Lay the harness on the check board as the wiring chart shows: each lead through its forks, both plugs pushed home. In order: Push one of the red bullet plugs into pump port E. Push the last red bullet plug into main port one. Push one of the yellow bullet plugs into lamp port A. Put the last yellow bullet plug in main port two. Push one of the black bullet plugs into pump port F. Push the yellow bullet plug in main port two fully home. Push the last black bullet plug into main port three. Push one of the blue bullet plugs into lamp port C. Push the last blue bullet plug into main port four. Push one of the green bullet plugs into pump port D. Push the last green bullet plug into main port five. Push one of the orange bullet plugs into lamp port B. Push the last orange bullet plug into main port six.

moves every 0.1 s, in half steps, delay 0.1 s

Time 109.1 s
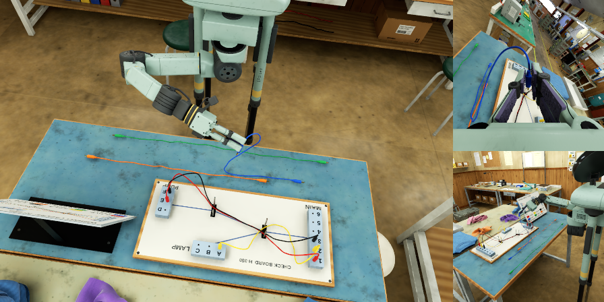C556 R524700388587524458481436425010e422713484

R547562403489546473500
R526568412497550471500
R511570419504552471500e542376435
R491564419510556474500
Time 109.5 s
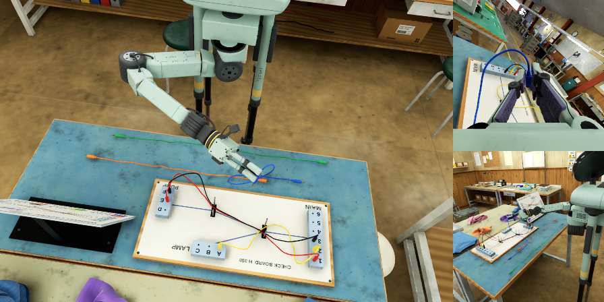C556 R533711370575507434452437439010e425702476

R470558416514562479500e557430415
R453540420513566481500e546474424
R444530424512566483500e542496428
R436518431510566481500e546496429
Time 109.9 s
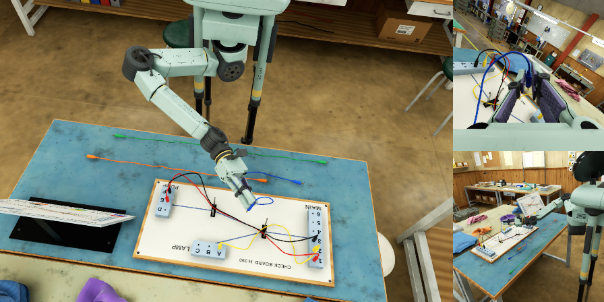C556 R527723352538502407418454465010e437689457

R433506436508566478500e545502432
R432502447507564474500
R431502456507564471500
R435508468506564469500
